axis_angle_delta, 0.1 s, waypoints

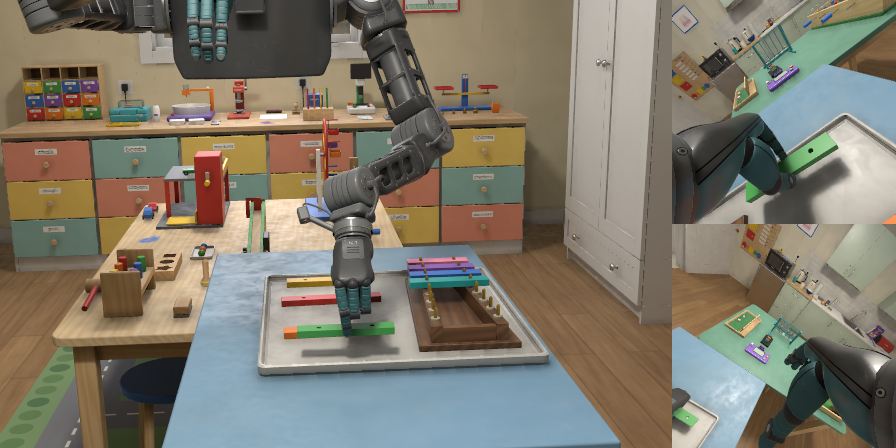R 625 -28 498, 0 0 -100, 100 0 0, 96, tips 15 -12 123, 21 106 124, 4 106 125, -13 107 122. L 610 150 63, 1 0 -100, -100 3 -1, 11, tips 15 -29 125, 15 -65 125, 7 -43 73, -10 -40 64. Camera 1924 67 555, -97 5 -24, 6 100 -2

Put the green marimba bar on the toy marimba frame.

right position: 0.0 0.0 0.0
left position: -2.3 2.7 3.1; rotation: 0.64 0.43 -0.64 0.5; gripper: 0.0; thumb: 0.1 -1.2 -0.3; index: 0.2 1.3 -0.3; middle: 0.0 0.0 -0.3; ring: 0.0 0.0 -0.3
